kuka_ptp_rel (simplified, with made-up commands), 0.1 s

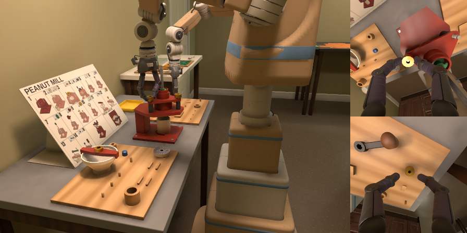R joints 95 40 -131 86 -51 5 -153, 408 -368 65, 1 0 -100, 35 -94 0, 39, tips 0 -28 146, 0 28 147. L joints 111 -4 -124 87 -55 21 -114, 393 65 182, 0 -1 -100, -44 -90 0, 20, tips 0 17 146, 0 -19 146. Torso joints 522. Base. Camera 65 969 478, 23 -90 -37, -97 -24 -2

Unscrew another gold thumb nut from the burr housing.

R: GRIP(39.6)
L: PTP_REL {A1 -1.31, A2 0.47, A3 2.05, A4 -0.68, A5 -2.48, A6 -1.14, A7 10.65}
L: GRIP(5.3)
